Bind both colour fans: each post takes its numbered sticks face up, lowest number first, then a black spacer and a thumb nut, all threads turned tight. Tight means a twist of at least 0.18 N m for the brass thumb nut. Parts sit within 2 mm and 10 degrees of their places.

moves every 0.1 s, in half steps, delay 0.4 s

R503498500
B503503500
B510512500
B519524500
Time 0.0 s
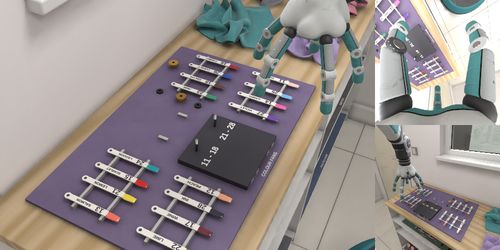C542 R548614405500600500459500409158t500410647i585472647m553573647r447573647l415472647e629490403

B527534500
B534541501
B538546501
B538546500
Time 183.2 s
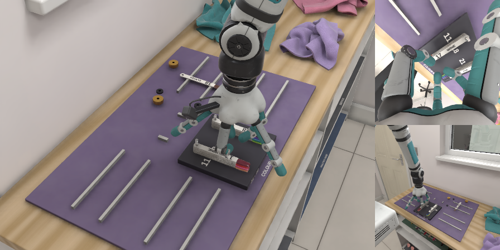C542 R522662411500600500548500588026t500479633i612464630m512517633r488517633l388464629e564507399

R477498587
R476498598
R473498601
R473498604
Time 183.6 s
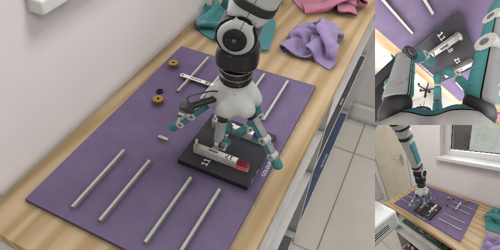C542 R520662417500600500548500588023t500481633i612464630m512516633r488516633l388464629e564508401

R473498604
R474498602
R473498601
R472498602
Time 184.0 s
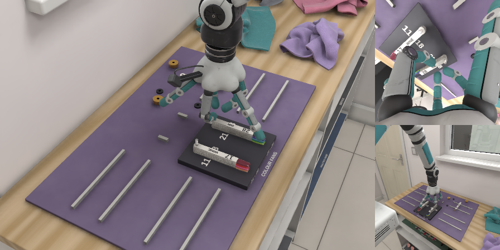C542 R514662437500600500548500588023t500481633i612464630m511516633r489516633l388464629e563513411

R473500604
R474500602
R473502601
R474512592
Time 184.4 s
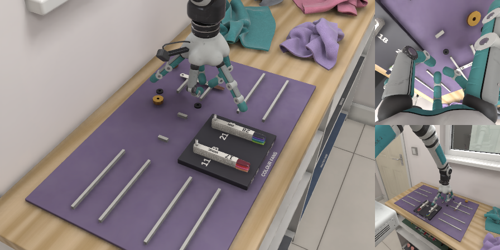C542 R508662459501600500548500588023t500481633i612464630m511516633r489516633l388464629e562520421

R480528580
R487540554
R494542528
R499534508
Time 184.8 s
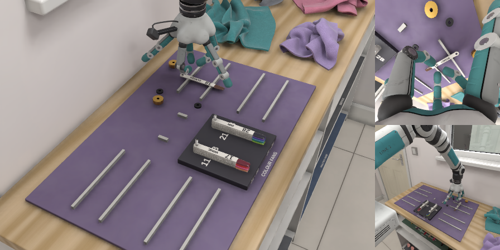C542 R502663481501600500548500588023t500481633i612464630m511516633r489516633l388464629e561531431

R500522500
R502510499
hold
R502498499
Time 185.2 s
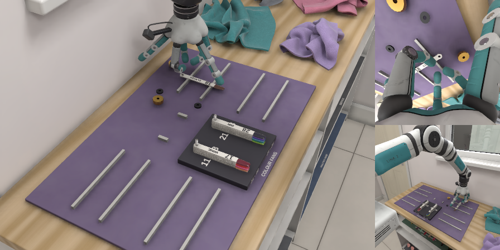C542 R499671491501600500548500588023t500481633i612464630m511516633r489516633l388464629e559545437

hold
hold
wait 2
R502512496
R501526492500502500500
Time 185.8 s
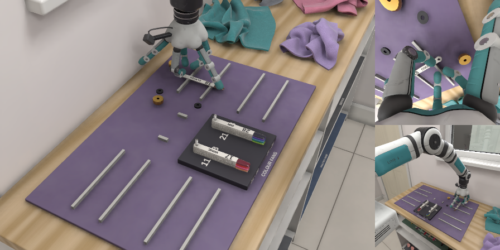C542 R499673491500600500548500588023t500481633i612464630m511516633r489516633l388464629e559547438

R501526494
R500516497
hold
R503504498
hold
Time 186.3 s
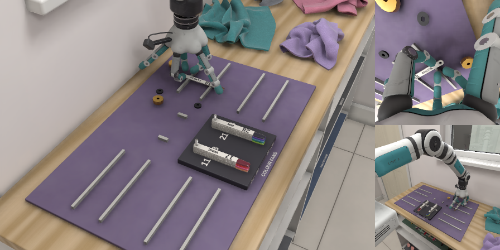C542 R499677490501600500549500587023t500481633i612464630m511516633r489516633l388464629e558549438

Rr499501502
Rt500502500m499498500r499500502
Rt500505500m497496500r502497502
Rt500505500m497496500
Rt500505500m497496500
Rt500505499m497496499r502497501
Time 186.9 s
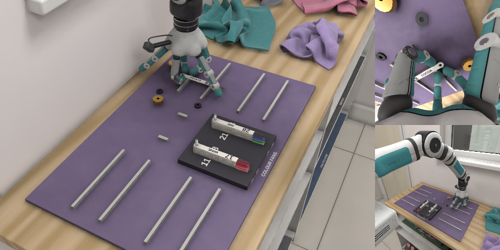C542 R499678490501600500549499587022t500481633i612464630m511516633r489515631l388464629e558551438

Rt500501499r499501501
Rt500502498m499498498r500499500l501500501
Rt500503497i497501502r501499499l506502505
R502502499i495502504m499498498r501498500
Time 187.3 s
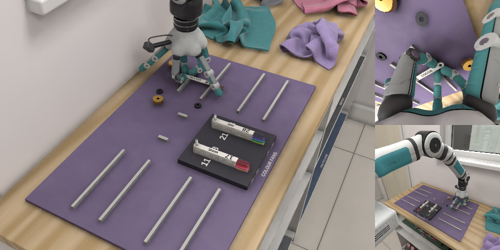C542 R499678490501600500549499587013t500486633i612464630m508512633r491512631l388464629e558551438

R502496499t500503498i495502504l506502505
R502486499i498501502l506502505
R502464496498500501500r501498499l506502505
R504442489497500502500i502499499l506502504
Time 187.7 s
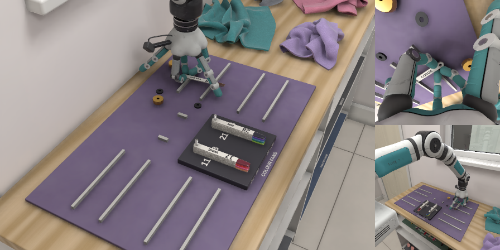C542 R499678490501600500549499587012t500487632i609464632m508511633r492512631l390464632e558551438

R505434468497500502500
R508442443497500502500
R511462417496500501500i499500501l502501501
R513482400496500501500
